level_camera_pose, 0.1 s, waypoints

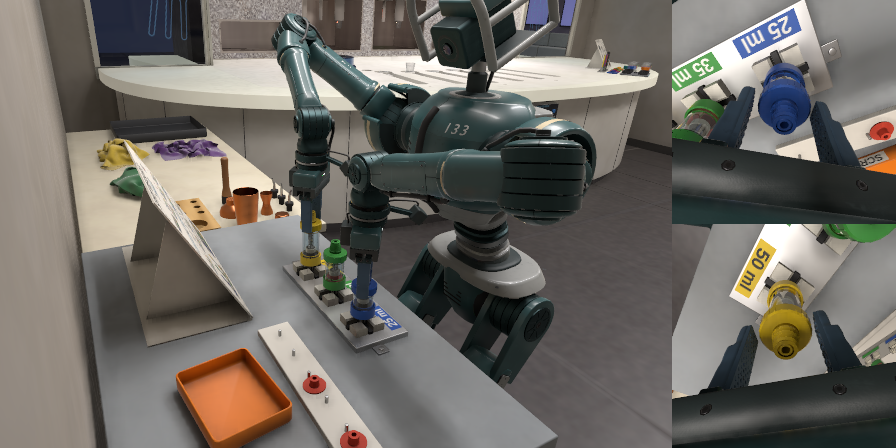R -40 412 941, 0 100 0, -25 0 -97, 54. L 64 444 748, 0 100 0, -16 0 -99, 54. Base. Camera 548, 1 41 91, 100 -3 0
R490603485500600500475500403054 L516611437500600500484500401054 B500500500

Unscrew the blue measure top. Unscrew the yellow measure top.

R490603485500600500456500410015 L516611437500600500466500406015
